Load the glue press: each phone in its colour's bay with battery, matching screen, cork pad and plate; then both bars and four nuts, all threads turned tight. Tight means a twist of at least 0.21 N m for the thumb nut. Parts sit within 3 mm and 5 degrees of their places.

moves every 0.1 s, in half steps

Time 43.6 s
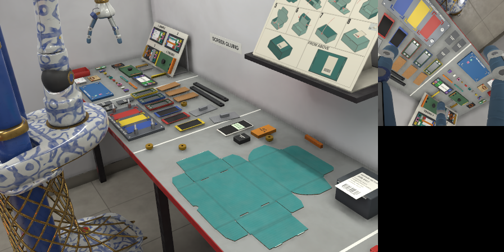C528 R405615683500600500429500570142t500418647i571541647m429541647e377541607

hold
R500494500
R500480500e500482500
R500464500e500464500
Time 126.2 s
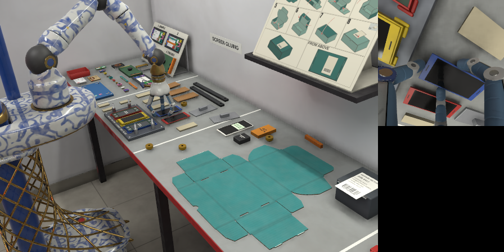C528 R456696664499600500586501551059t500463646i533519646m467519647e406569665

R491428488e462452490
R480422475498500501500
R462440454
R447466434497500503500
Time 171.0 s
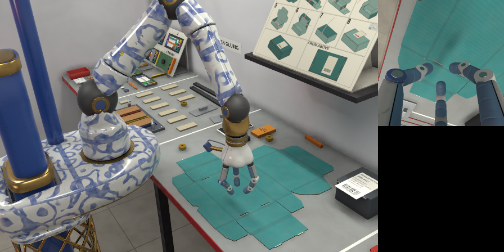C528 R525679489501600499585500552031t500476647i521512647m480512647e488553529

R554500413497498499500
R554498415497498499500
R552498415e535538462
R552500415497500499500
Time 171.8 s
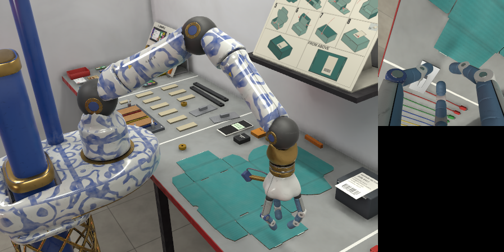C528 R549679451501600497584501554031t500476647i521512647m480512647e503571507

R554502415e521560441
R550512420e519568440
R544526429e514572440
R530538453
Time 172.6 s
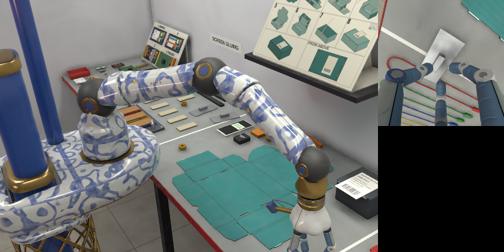C528 R560688433501600496584501554031t500476647i521512647m480512647e508592489

hold
hold
hold
R499516496501500502500
R498534494504500505500
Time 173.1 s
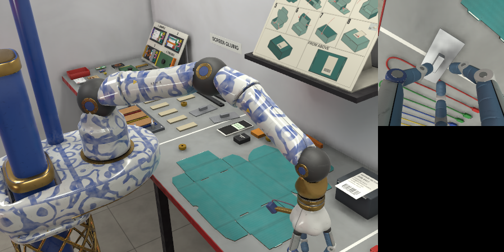C528 R560689433501600496584501554031t500476647i521512647m480512647e508593489

R499538496504500505500
R499530496
R498518501
hold
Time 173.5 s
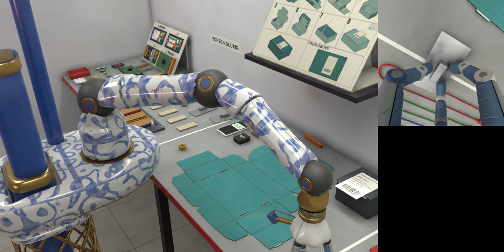C528 R560696433499600498584502554031t500476647i521512647m480512647e508599486

R500500500
Rt500504500i497498500m502499500
R500500500t500506500i495497500m504497500
Rt500506500i495497500
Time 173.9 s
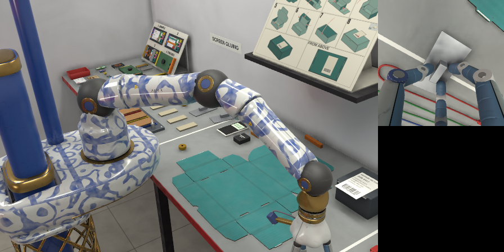C528 R560696433499600498584502554027t500479647i519511647m481511647e508599486

Rt500506500i495497500m504497500
R500500500t500500499i495497500m505498500
Rt500503499i497498499m502499499
Rt500506497i494496496m505496497
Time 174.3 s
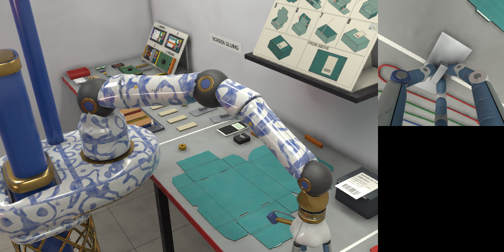C528 R560696433499600498584502554019t500482647i514509647m485509647e508599486

Rt500509497i492495495m507495496
Ri494495496
hold
Ri495495497
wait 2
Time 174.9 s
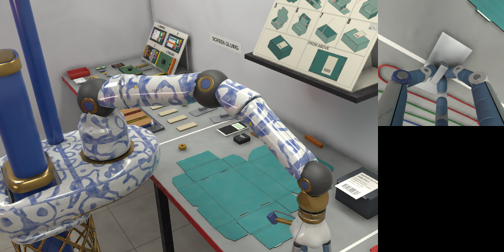C528 R560696433499600498584502554014t500483647i510509645m488509645e508599486

R500472500
R499444503500498500500
R492420513500494500500
R482414528500490500500
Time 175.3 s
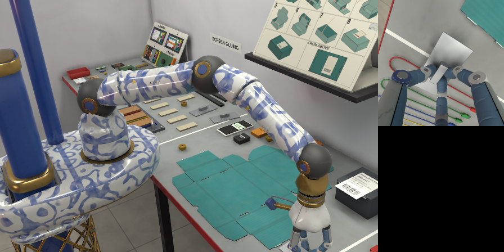C528 R559683435499600498582502557013t500483647i510509645m489509645e508591489

R466436553500484500500e488418560
R451468577501478502500
R446486587501476502500
R443496591501474502500
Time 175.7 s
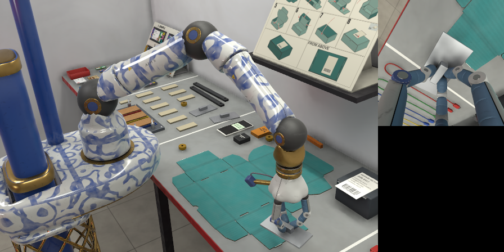C528 R548677451500600498572501570013t500483647i510509645m489509645e503573503

R443500591501470502500
R444500592501468502500e466444553
R444498592501468502500t500508496i498495498e465450551
R444498592501466502500
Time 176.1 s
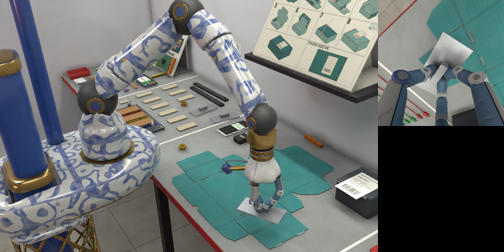C528 R536677471501600498553502585013t500483647i510509645m489509645e496560514

R445500590501464502500
R443500591501464502500
R445500590501464502500
R445498590501464502500
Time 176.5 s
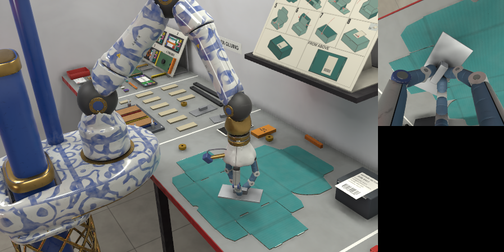C528 R524677491501600498528502596013t500483647i510509645m489509645e486550521

R445498590503464501500e458470530
R443500591503462501500
R445500590500464500500
R445498590500464500500
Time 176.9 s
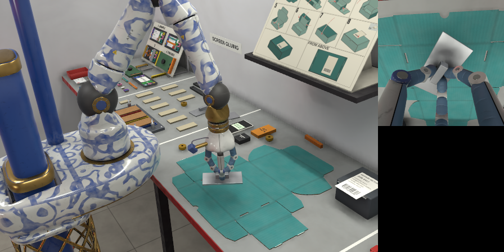C528 R511677511502600498500502600013t500483647i510509645m489509645e476543528

R445498590501464502500
R445500590501466502500
R445500590502468499500
R445498590502470499500e460490536
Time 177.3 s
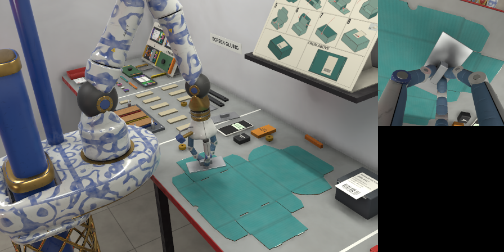C528 R499677531503600499474502597013t500483647i510509645m489509645e467540534

R445498590501472502500e458494543
R445500590501474502500e459496538
R445498590503476501500e458498536
R446498587502478499500
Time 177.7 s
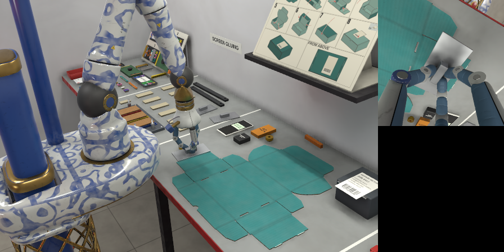C528 R487677551503600499456502590013t500483647i510509645m489509645e458538544

R453498576500482500500
R462498560501486502500i498494498m502495498
R479498535
hold
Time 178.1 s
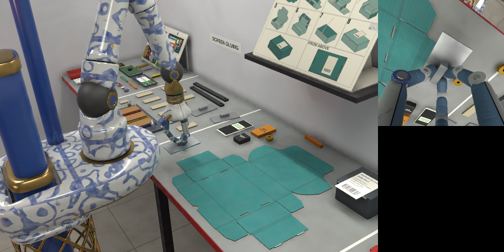C528 R480677562503600499449502586013t500483647i510508645m489508645e451539550

Rt500508497i497495498m503496498
hold
hold
B500503500
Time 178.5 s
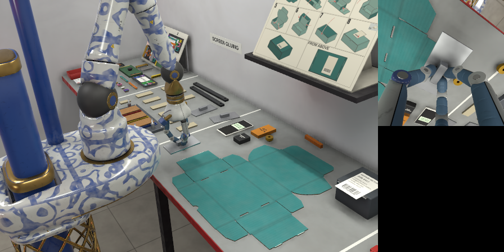C528 R480677562502600500449501586013t500483647i510508645m489509645e451539550

B499508500
B499515500
B499521500
B499525500
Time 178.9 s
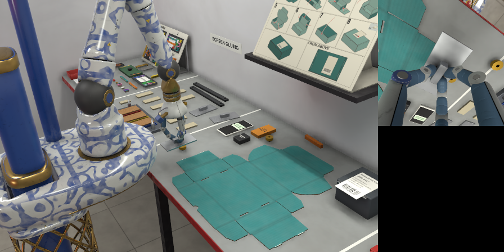C528 R477677568502600500449501586013t500483647i510508645m489509645e448539555

B498530500
B497534500
B497539500
B497542500
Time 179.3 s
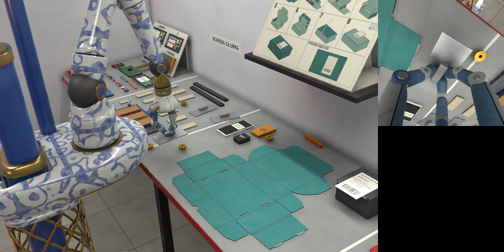C528 R468677581502600500449501586013t500483647i510508645m489509645e440539567

B497545500
B497547500
B497549499
B497549499
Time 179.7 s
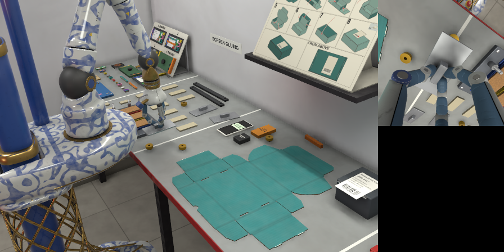C528 R457677599502600500449501586013t500483647i510508645m489509645e428539584

B497548500
B497548500
B497546500
B497544500
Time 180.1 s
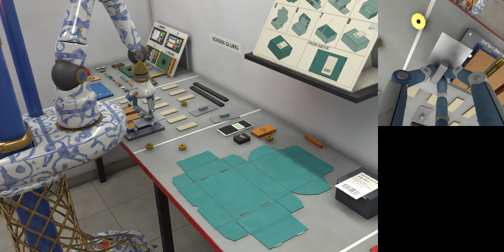C528 R445677616502600500449501586013t500483647i510508645m489509645e417539602

B497541500
B498537500
B498533500
B498528500
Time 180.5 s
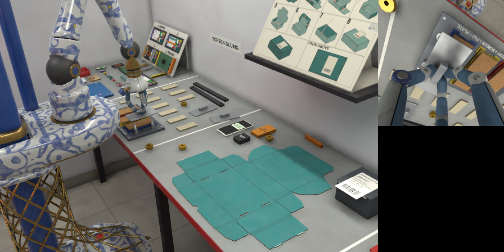C528 R437677630502600500449501586013t500483647i510508645m489509645e408539616

B498523500
B499518500
B500512500
B500506500
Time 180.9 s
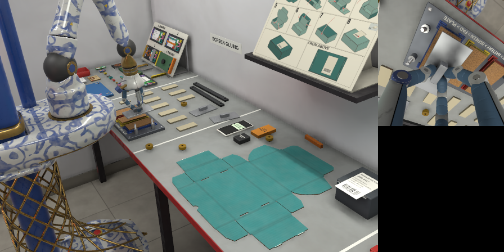C528 R433677636502600500449502586013t500483647i510508645m489509645e404539623

hold
hold
hold
R500500500
R499508498
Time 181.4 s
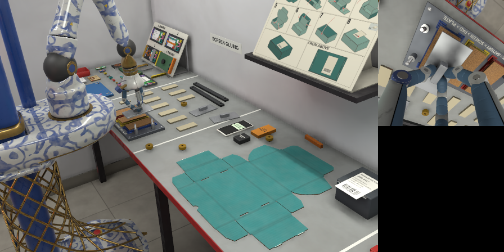C528 R433677635502600500449501586013t500483647i510508645m489509645e404539624

R501518496497500499500
R502526493495502498500
R501532491493502498500
R500534494493500498500
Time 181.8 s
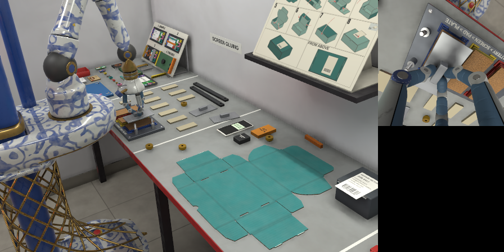C528 R433683634503600496450505586013t500483647i510508645m489509645e407543628

R499530496495500498500
R499522498
R500516500497502499500
hold
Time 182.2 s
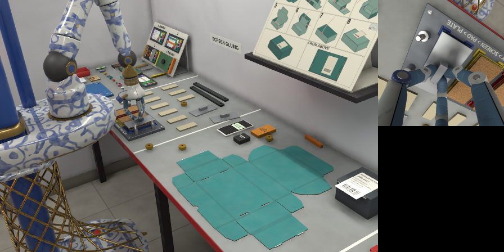C528 R433688633504600493450508586013t500483647i510508645m489509645e410547633

R500500500500500500500
hold
Rt500509496i497496498m502495498
Rt500507497i498497498m501496499
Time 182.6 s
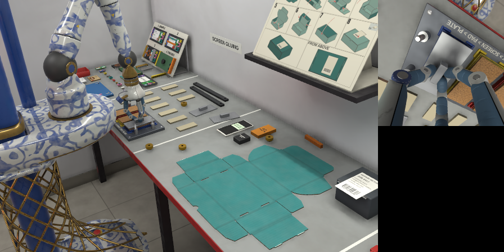C528 R433688633504600493450508586013t500483647i510508645m489509645e411547633

R500500500t500502499i499499499m500499499
R500500500t500499500i501500500m500501500
Rt500498500i502500500m499501500
Rt500498500i502500500m498501500
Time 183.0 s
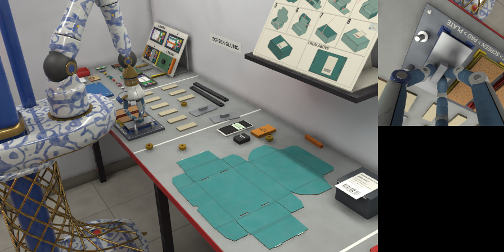C528 R433689633504600493450508586016t500481647i510509645m489509645e411547633

Rt500498500i503501500m497501500
Rt500497500i504502500m496502500
Rm498501500
Ri503501501m498501501
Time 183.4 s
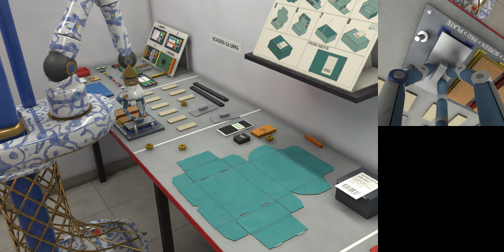C528 R433689633504600493450508586022t500478647i514511645m485511645e411547633

Rt500500499i504500501m497500501
R500496500t500498499i505501501m495501501
R506474500i505501501m495501501
R518454502
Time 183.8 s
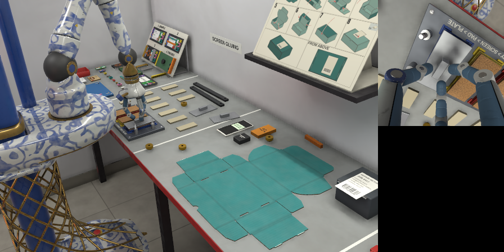C528 R435685633504600493450508586030t500476646i519512646m481512646e409546632

R547456506
R579470512500502500500
R599486515501504502500e531516508
R603494514503506501500e543528514
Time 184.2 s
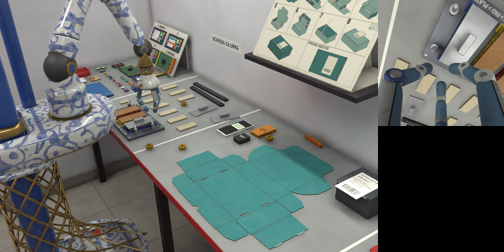C528 R452679636503600494452507587031t500476646i520512646m480512646e409545631

R601498515502506499500
R603500514502506499500
R602500517503506501500
R602500517504506501500
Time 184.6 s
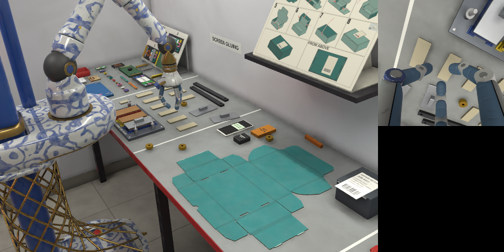C528 R475679640501600495456505590031t500476646i520512646m480512646e421553633

R603500516504506501500
R603500514504506499500
R601500515504506499500e551554505
R601500515504506501500
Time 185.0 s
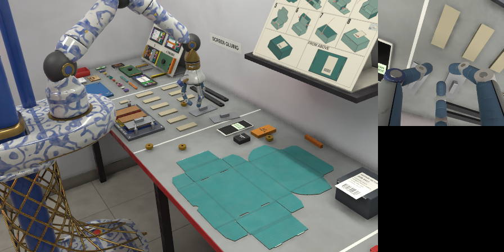C528 R497679643500600498460502592031t500476646i520512646m480512646e433564634

R602500517503506501500
R602502517502506499500
R595516515504504499500
R583530513504504499500
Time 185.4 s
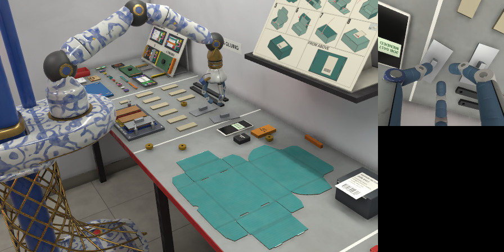C528 R519681646499600499464501593031t500476646i520512646m480512646e447581632

R554542508
R521546505
R505530502
hold
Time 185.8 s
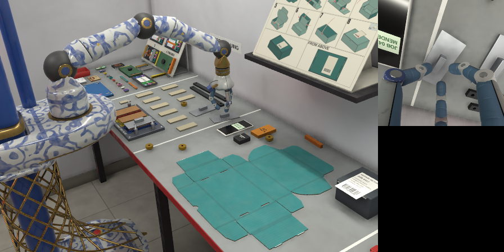C528 R524689647499600499465500594031t500476646i520512646m480512646e452592630

hold
R500500500
R500504500
R500516500
